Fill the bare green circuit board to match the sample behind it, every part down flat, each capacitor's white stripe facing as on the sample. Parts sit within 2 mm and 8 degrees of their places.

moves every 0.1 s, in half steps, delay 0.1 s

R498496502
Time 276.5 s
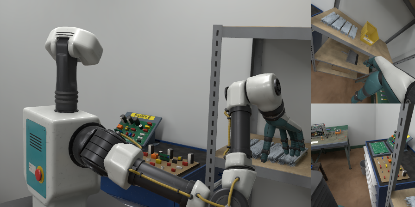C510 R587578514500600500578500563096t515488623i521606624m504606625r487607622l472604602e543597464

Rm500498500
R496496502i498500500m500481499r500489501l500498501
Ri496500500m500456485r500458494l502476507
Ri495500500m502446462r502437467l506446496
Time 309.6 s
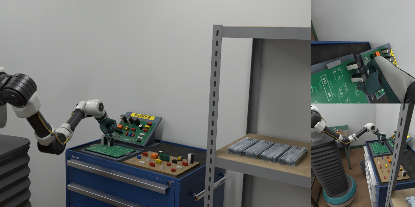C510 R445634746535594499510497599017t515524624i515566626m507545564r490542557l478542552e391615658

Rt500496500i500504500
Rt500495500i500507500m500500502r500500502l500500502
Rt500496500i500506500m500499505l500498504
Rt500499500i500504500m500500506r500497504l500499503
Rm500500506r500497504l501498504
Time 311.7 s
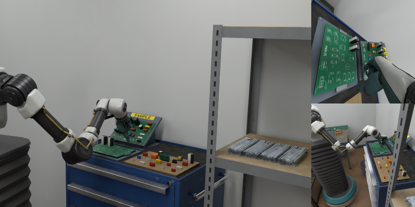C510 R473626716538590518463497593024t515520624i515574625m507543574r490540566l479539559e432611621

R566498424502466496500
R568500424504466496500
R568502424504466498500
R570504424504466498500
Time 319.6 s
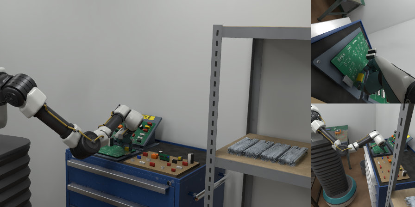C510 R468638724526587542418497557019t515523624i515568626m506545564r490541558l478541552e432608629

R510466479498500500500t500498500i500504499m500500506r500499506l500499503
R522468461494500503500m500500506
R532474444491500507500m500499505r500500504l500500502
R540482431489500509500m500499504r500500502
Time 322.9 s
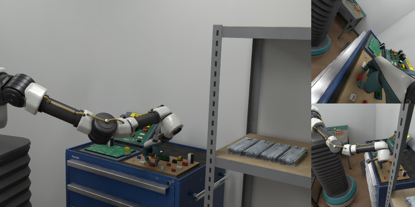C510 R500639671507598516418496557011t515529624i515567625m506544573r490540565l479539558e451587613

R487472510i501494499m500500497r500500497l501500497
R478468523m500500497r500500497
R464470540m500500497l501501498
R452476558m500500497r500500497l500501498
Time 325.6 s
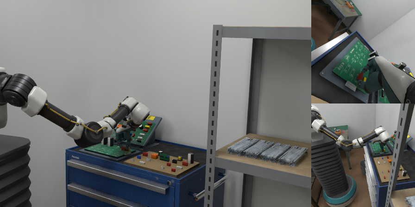C510 R465636719505598517418495557011t515530624i516567625m506545564r490542558l479541552e433601641

R496502500
hold
R498498498
hold
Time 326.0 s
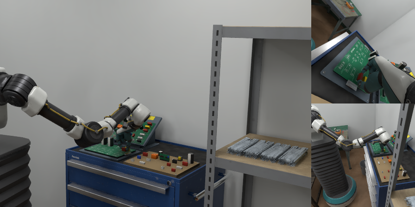C510 R465637719505598517418494557011t515530624i516567625m506545564r490542558l479541552e433601641

Rt501505499
hold
R496496498
R496498498
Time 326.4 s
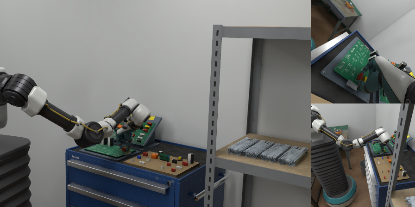C510 R465638719505598517418494557011t515530624i516567625m506545564r490542558l479541552e433601641

R496502498
hold
hold
hold
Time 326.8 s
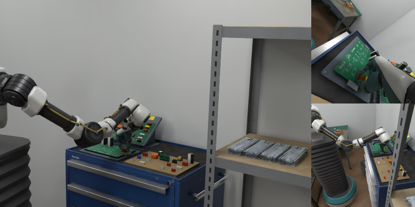C510 R465638719505598517418495557011t515530624i516567625m506545564r490542558l479541552e433601641

Rt500503499i500497499
Rt500501500i500499500
Rt500498500i500502500
R498494498t500499500
R498490498
R498484498
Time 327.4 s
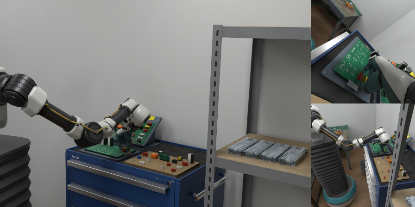C510 R465638719505598517418495557014t515528624i516569625m506545564r490542558l479541552e433601641

R498478498t500498500i500499500m500500501r500500501l500500501
R496476498m500499505r500500502l500500503
R496482498t500498500m500500506r501497504l500499503
R496492498500500502500m500501504r501497504l500500503
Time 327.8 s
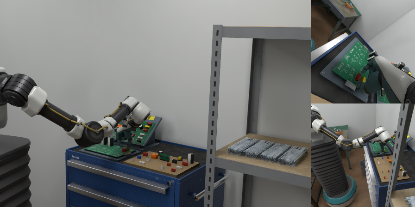C510 R465634719505598517418495557015t515526624i516568625m506544569r490541560l478541555e434600641

R498496498m500501503r500498503l500500502
Rm500500502r500500502
Rm500500502r500501503l501499503
R498494496t500493500i499507500m500500502r500500502l500500501
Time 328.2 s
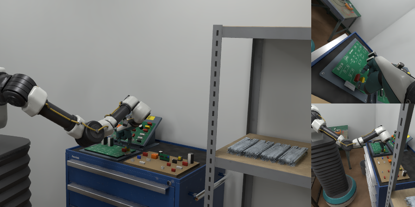C510 R465634719504598517418494557015t515526624i516568625m506544572r490539564l478540557e434600641

R501488492r500500502l500500501
R506486481r500501501l500499501
R513486470500500498500m500499501
R523486455
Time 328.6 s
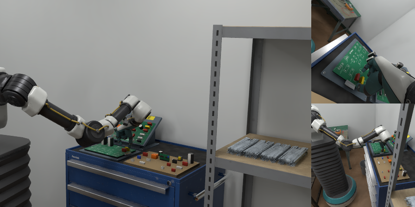C510 R467633717505598517418494557025t515519624i515575625m506545573r490540566l478539559e436600637

R532488442m500499501
R538492427
R545494416500500498500
R548496410
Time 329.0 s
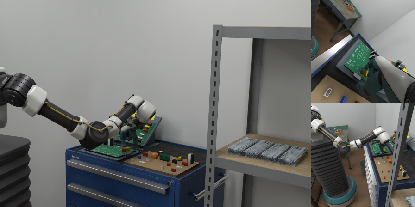C510 R474632704506598517418495557025t515519624i515575625m506543574r490540566l478539559e443597624

R550498410
R545502416
R538508427498500498500
R528514443
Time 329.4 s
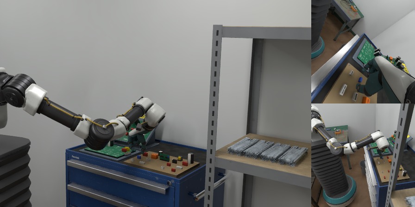C510 R486633684507598517418496557025t515519624i515575625m506543574r490540566l478539559e449591609

R518518464
R510516479
R501512492
R498506498
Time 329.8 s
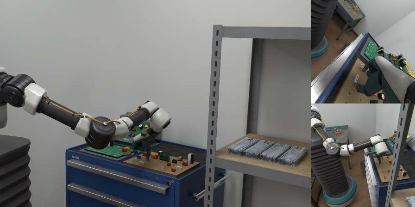C510 R489636679507598516418496557025t515519624i515575625m506543574r490540566l478539559e449589606

R496502500
hold
hold
R496510498t500505500i500496500
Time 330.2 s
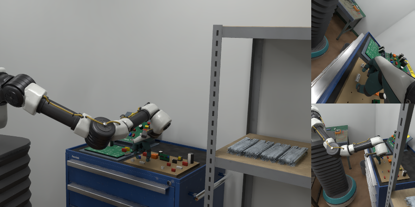C510 R489637679507598516418497557025t515519624i515575625m506543574r490540566l478539559e449590606

R496522498
R496520498i500496500
Rt500504500i500496500
Ri500496500
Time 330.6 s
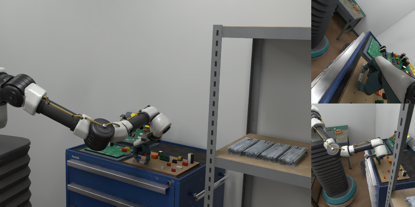C510 R489641679507598516418497557018t515524624i515571625m506543574r490540566l478539559e448591607

Rt500504500i500496500
Rt500504500i500496500
Rt500505500i500495500
Rt501505500i500495500
